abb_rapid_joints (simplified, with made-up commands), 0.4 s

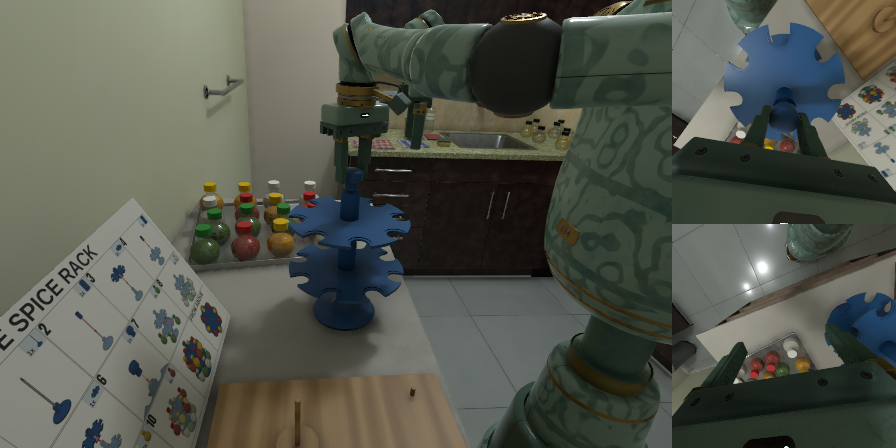R joints 41 61 -29 124 140 -150 110, 352 -329 322, 0 0 -100, 0 100 0, 110. L joints 84 -14 -80 50 114 -114 50, 483 -104 298, 0 0 -100, 77 64 0, 37. Torso joints 501. Base. Camera 476 561 510, 4 -90 -42, -100 -7 4
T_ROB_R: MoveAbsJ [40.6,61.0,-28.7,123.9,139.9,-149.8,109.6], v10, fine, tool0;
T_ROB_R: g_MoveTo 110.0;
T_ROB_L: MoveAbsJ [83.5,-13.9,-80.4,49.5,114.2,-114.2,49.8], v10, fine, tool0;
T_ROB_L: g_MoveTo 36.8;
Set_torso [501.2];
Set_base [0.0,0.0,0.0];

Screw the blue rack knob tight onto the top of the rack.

T_ROB_R: MoveAbsJ [41.0,60.9,-29.0,123.8,140.0,-149.9,109.8], v10, fine, tool0;
T_ROB_L: MoveAbsJ [81.8,-13.9,-78.4,49.6,111.9,-115.8,30.8], v20, fine, tool0;
T_ROB_L: g_MoveTo 27.0;
